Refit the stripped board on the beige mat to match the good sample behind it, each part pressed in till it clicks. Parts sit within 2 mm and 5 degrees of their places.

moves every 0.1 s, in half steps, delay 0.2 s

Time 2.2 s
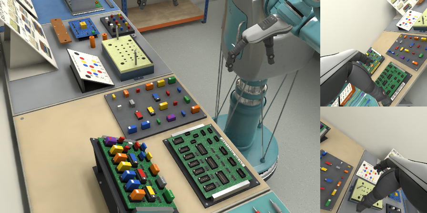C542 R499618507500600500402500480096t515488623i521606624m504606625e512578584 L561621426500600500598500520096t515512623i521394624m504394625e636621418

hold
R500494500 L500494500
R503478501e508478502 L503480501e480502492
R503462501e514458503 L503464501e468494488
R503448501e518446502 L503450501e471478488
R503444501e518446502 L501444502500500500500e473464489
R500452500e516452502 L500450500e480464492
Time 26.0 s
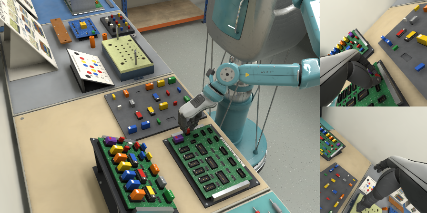C542 R498598489500600500410500457096t515488623i521606624m504606625e498557570 L524686428497600498589504545001t515465624i516442625m507455563e618622425

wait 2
Lt500494499i501506498
Lt499500500i500501500
Lt500501500i500499500
Lt501501500i500498500
Lt501502500i500498500
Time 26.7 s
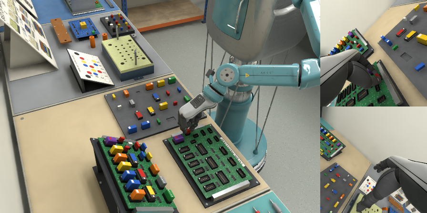C542 R498598489500600500410500457096t515488623i521606624m504606625e498557570 L524687428497600498589504545003t515466624i516441626m507455563e618622425

Lt500503500i499497500
Li499497500
Li500497500m500500502
Lt500501500i500498500m500501507
Lt500501500m500500505
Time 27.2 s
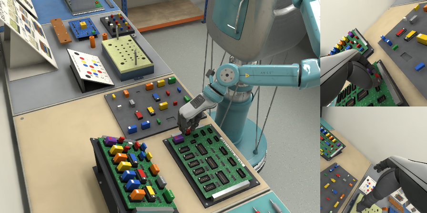C542 R498598489500600500410500457096t515488623i521606624m504606625e498557570 L524687428497600498589504545008t515469624i515438626m507455563e618622425

L500490500502500496500m500500503
L500472500503502493500m500502504
L507468503506504491500m500502504
L520482508507504488500m500501504
L523498509505504490500
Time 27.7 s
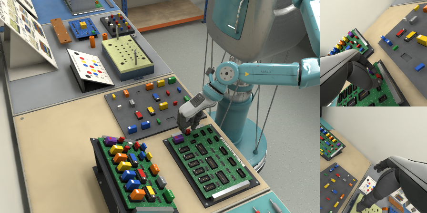C542 R498598489500600500410500457096t515488623i521606624m504606625e498557570 L524683428500600499589500545009t515470624i515436626m507457570e617620424

L513508506m500499502
L506516501
L503522498
L507528496
L508536495
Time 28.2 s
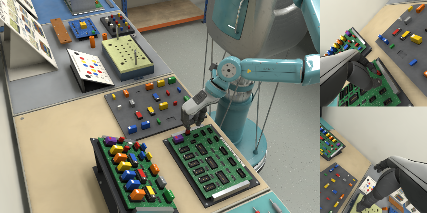C542 R498598489500600500410500457096t515488623i521606624m504606625e498557570 L528683429505600502590495542008t515470624i515437625m507457573e618619424

L511542495500498500500i499497500
L513542498496498505500i499495501
L516540499496500505500i498492502
Li498490503
Li498489504
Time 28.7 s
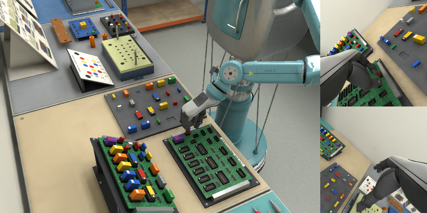C542 R498598490500600500410500457096t515488623i521606624m504606625e498557570 L527685428497600499590503543006t515470624i516442623m507457574e621619425

Li498488504
Li498487504
L510520501t500501500
L502486503i497486504
L473470513i497486503
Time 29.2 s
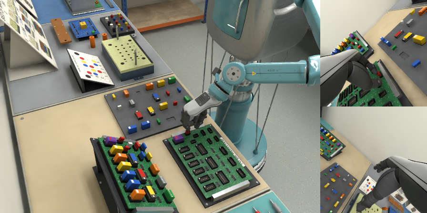C542 R498598490500600500410500457096t515488623i521606624m504606625e498557570 L527684429495600499591505542007t515470624i516440624m507457574e621619425

L434468531i499495501
L412484548i501505499e412550515
L403494549i501508498e403550523
L402500547e400544530
L405500548
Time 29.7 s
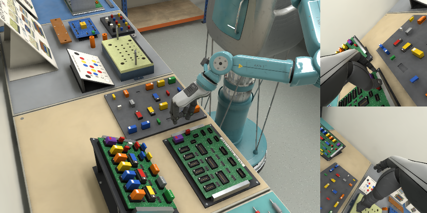C542 R498598489500600500410500457096t515488623i521606624m504606625e498557569 L514679436499600500590501543013t515471624i514430627m507457574e605627427

L406500550
L405500548i500501500
L405500548500500500500
L405500548
L406502550
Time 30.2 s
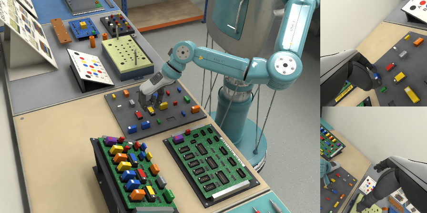C542 R498598489500600500410500457096t515488623i521606624m504606625e498557569 L491679447499600500590501543011t515471624i515434625m507457574e584634436

L408506549500500500500
L426516537
L455534522
L479536509
L494520502
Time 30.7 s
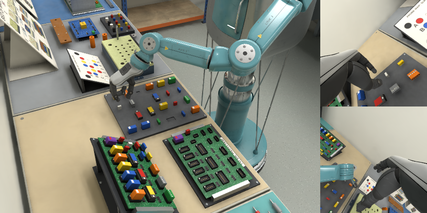C542 R497598489500600500410500457096t515488623i521606624m504606625e498557569 L467682460501600500590499543011t515471624i515435625m507457574e560633454

hold
hold
hold
L502514499
L502528499e499502503
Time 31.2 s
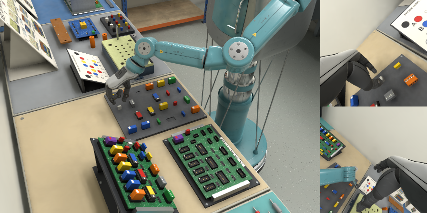C542 R498598489500600500410500457096t515488623i521606624m504606625e498557569 L465685461500600500590500543011t515471624i515435625m507457574e559634455

L501532502
L500524500
L500516500
L500506500
hold
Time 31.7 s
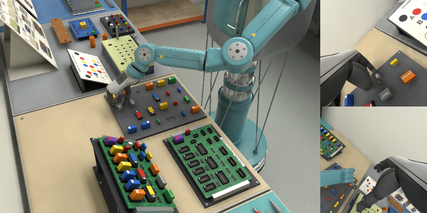C542 R498598489500600500410500457096t515488623i521606624m504606625e498557570 L465692461500600500590500543011t515471624i515435625m507457574e559635456

hold
Lt500498500i500503500
Lt500496500i501505500
Li501505500
Lt500496500i501505500
Lt500496500
Lt500499500
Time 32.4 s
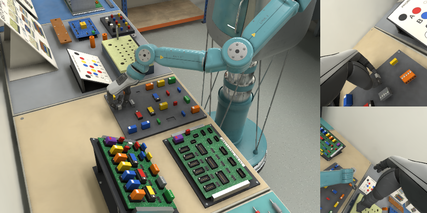C542 R498598489500600500410500457096t515488623i521606624m504606625e498557570 L465692461500600500590500543005t515468624i516439625m507457574e559635456

Lt501495499i501506498m500500499
Lt501490497i502511496m500500497
L500498500t501488496i502512495
L500480500t501487496i502512496m500500497
L503458498i501512496m500500497
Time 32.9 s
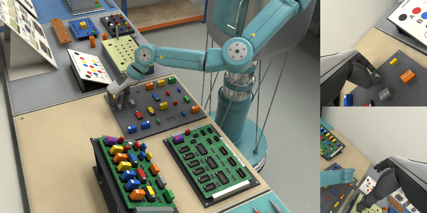C542 R498598489500600500410500457096t515488623i521606624m504606625e498557570 L465692461500600500590500543001t515466624i517442625m507457572e559635456

L517438489498498501500t501488496m500500497
L537430480m500500497
L566450466498498501500
L587478455501498502500m500500497
L598498448501498502500e594502436
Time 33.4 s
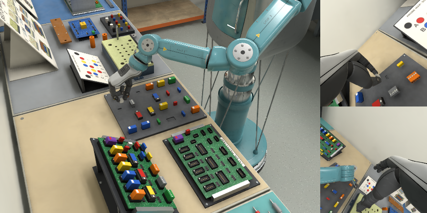C542 R497598489500600500410500457096t515488623i521606624m504606625e498557570 L471678458499600499590502544001t515465624i516442625m507456568e566633447

L599500447m500500497
L600502449500498500500
L599502447498498501500
L599502447498498501500m500499499
L599502447
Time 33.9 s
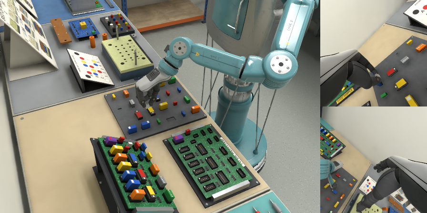C542 R498598489500600500410500457096t515488623i521606624m504606625e498557570 L496677445497600499589503545001t515465624i516442625m507456564e592632432

L599500447500498500500
L598502448501498502500
L591510453499498503500
L580522457
L552534473500498500500e537466495
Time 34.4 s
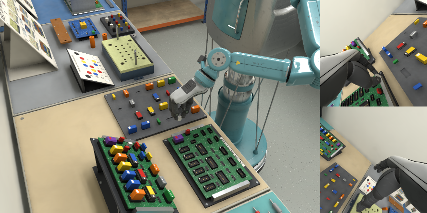C542 R498598489500600500410500457096t515488623i521606624m504606625e498557570 L522677431495600498588505547001t515465624i516442625m507455563e619620425

L521540489
L505528497
hold
L500502500
hold
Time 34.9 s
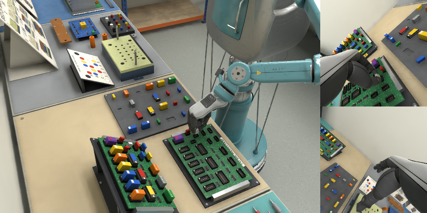C542 R497598489500600500410500457096t515488623i521606624m504606625e498557570 L531685426494600498588506547001t515465624i516442625m507455563e624616424

hold
L497502499501502497500
L496502498503502493500
L496504498
L499506498501500497500
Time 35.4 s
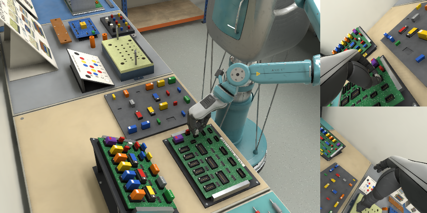C542 R498598489500600500410500457096t515488623i521606624m504606625e498557570 L531685426497600499588504547001t515465624i516442625m507455563e623617424

L500508500
L500508500
hold
hold
Lt501491497i502509497
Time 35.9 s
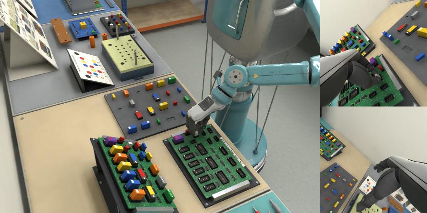C542 R498598489500600500410500457096t515488623i521606624m504606625e498557569 L530687425498600499588502547001t515465624i516442625m507455563e622618424

Lt500497499i500503499
Lt500501500i500499500
Lt500501500
Lt500502500i500498500
Lt500502500i499498500
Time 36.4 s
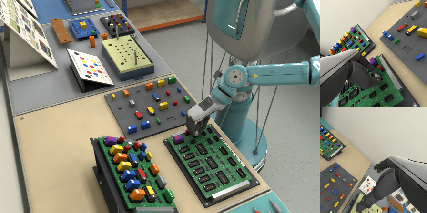C542 R498598489500600500410500457096t515488623i521606624m504606625e498557570 L531687425498600499588502547003t515467624i516441625m507455563e622618424

Lt500503500i499497500
Li499496500m500500502
Li500497500m500501505
Lm500501504
L500496500m499501507
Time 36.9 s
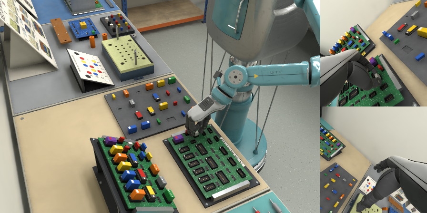C542 R498598489500600500410500457096t515488623i521606624m504606625e498557570 L531687425498600499588502547008t515470624i515437625m507455564e622618424

L501480502502502496500
L504466502505506492500m499500505
L514474507505506490500m500500502
L525490510505504490500m500500502
L520506508503504493500
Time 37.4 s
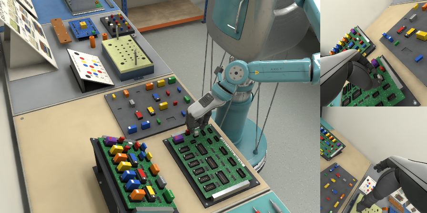C542 R498598489500600500410500457096t515488623i521606624m504606625e498557570 L532682426503600501590497544009t515470624i516436625m506457573e623614423

L509514503m500499501
L503520498
L504524495
L506532494
L510538493i498494501
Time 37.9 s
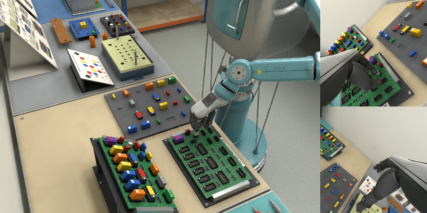C542 R498598489500600500410500457096t515488623i521606624m504606625e498557570 L534684427505600502590495542007t515470624i516439624m506456574e624614423

L511540495498498504500i498491503
L513538498495498508500i497488504
L514536500496498505500t500501500i497485505
Li497482505
Li496481505
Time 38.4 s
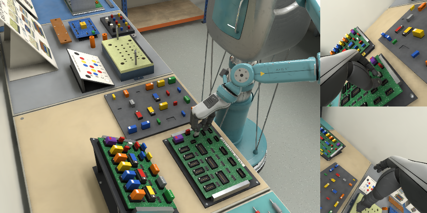C542 R498598490500600500410500457096t515488623i521606624m504606625e498557570 L534685426495600499590505543005t515470624i517445622m506456574e626614424

L512536497502500492500i496480505
Li496479505
Li496478505
Li496477504
L506518498t500506500i497470502
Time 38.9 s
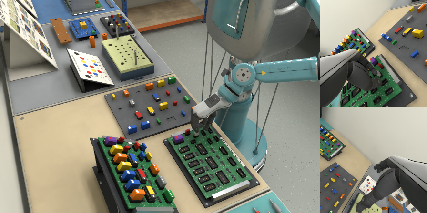C542 R498598490500600500410500457096t515488623i521606624m504606625e498557569 L534684427495600499591505542007t515471624i516441624m506456574e626613424

L501486504t500508500i497466501
L478472524i498466500
L450470554i500495499
L436484578i502515500
L431494581i502519500
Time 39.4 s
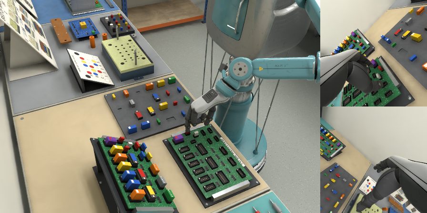C542 R497598489500600500410500457096t515488623i521606624m504606625e498557569 L532681430498600499590502543031t515478624i513407626m506456574e625614423

L430500579501500497500i501513499e415564524
L430500579e412556529
L432502578e413550535
L435508576i500501500e416546540
L448520560
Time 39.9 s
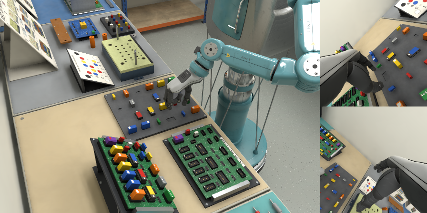C542 R498598489500600500410500457096t515488623i521606624m504606625e498557569 L512679454500600500590500543022t515479624i515427625m506456574e600633431

L471536536
L488534515
hold
L500504500
hold
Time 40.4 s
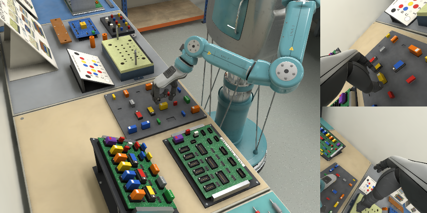C542 R498598489500600500410500457096t515488623i521606624m504606625e498557569 L505685462500600499590500543022t515479624i515427625m506456574e592639437

hold
L500506500
L500516500
L500522500
L499520498
L499514498
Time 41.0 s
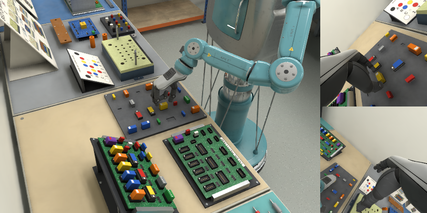C542 R498598489500600500410500457096t515488623i521606624m504606625e498557570 L505688462500600500590500543022t515479624i515427625m506456574e592640438

L498506501
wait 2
Lt500501500
Lt500496500i500505500
hold
Li500505500
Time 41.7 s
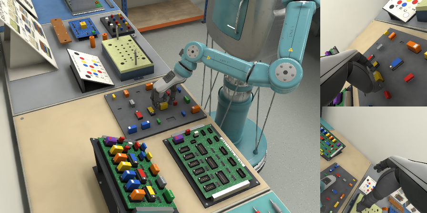C542 R498598489500600500410500457096t515488623i521606624m504606625e498557570 L504690462500600500590501543022t515479624i515427625m506456574e592641439

Lt500497500i500504500
Lt500497500
Lt500499500i500501500
Lt501497500i501505499
Lt501492498i501510497m500500497
Lt501488497i501513496
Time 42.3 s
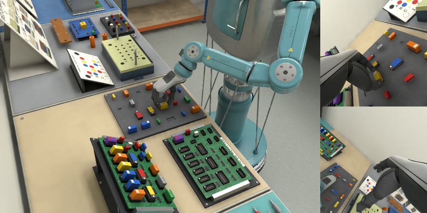C542 R498598489500600500410500457096t515488623i521606624m504606625e498557569 L504690462500600500590501543015t515474624i515433626m506456574e592641439

Lm500500497
L500490500t501488497i502512497m500500497
L500472500m500500497
L502450492m500500497
L507432481m500500497
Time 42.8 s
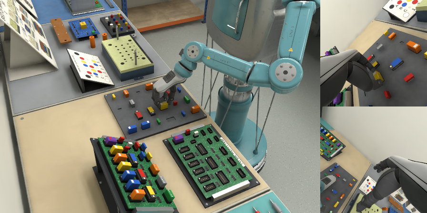C542 R498598489500600500410500457096t515488623i521606624m504606625e498557569 L505689462500600500590500543012t515473624i515435625m506456570e592640438

L515440457
L523462430m500500497e537456461
L527482410e553454461
L530494404m500500497e556456466
L532500403e556460473
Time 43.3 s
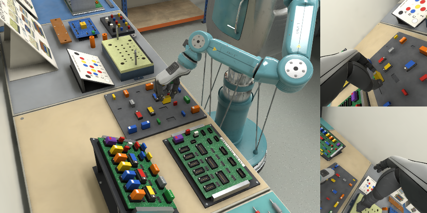C542 R498598489500600500410500457096t515488623i521606624m504606625e498557570 L508676451500600499590501543012t515473624i516435625m506456566e599631430

L532502403e552460478
L530500404e547460481
L531500405498500501500
L527508410
L527520420
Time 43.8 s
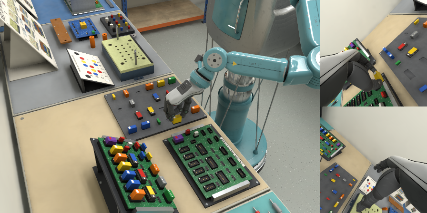C542 R498598489500600500410500457096t515488623i521606624m504606625e498557570 L516675426499600500590501543012t515473624i516435625m506456563e612621424

L519532445
L509538473
L503532493
L500516500
hold
